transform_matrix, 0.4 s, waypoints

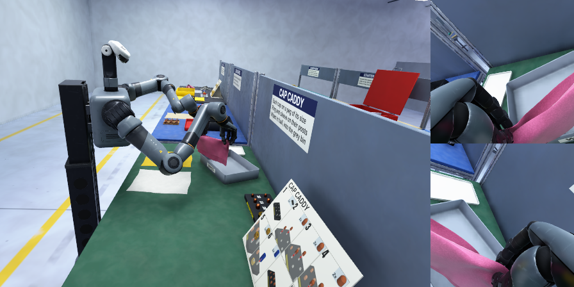R 615 -135 218, 0 0 -100, 91 41 0, 1, tips 18 40 122, 24 57 124, 6 58 124, -13 53 121. L 539 43 217, 0 0 -100, -91 -41 0, 0, tips 18 -38 122, 24 -54 125, 6 -54 123, -14 -43 57. Base. Camera 77 -1334 665, 35 88 -33, 94 -35 6
right matrix: -0.408 0.913 -0.001 0.615 0.913 0.408 0.001 -0.135 0.001 -0.001 -1.000 0.218; gripper: 0.001; thumb: 0.018 0.040 0.122; index: 0.024 0.057 0.124; middle: 0.006 0.058 0.124; ring: -0.013 0.053 0.121
left matrix: 0.408 -0.913 -0.003 0.539 -0.913 -0.408 0.000 0.043 -0.001 0.003 -1.000 0.217; gripper: 0.000; thumb: 0.018 -0.038 0.122; index: 0.024 -0.054 0.125; middle: 0.006 -0.054 0.123; ring: -0.014 -0.043 0.057
base: 0.000 0.000 0.000

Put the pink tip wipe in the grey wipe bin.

right matrix: -0.285 0.959 -0.002 0.618 0.959 0.285 0.004 -0.139 0.004 -0.001 -1.000 0.218; gripper: 0.000; thumb: 0.019 0.053 0.116; index: 0.023 0.046 0.120; middle: 0.006 0.054 0.122; ring: -0.013 0.052 0.121
left matrix: 0.284 -0.959 -0.005 0.566 -0.959 -0.284 -0.002 0.047 0.001 0.005 -1.000 0.215; thumb: 0.019 -0.054 0.116; index: 0.023 -0.042 0.120; middle: 0.006 -0.048 0.120; ring: -0.013 -0.042 0.057
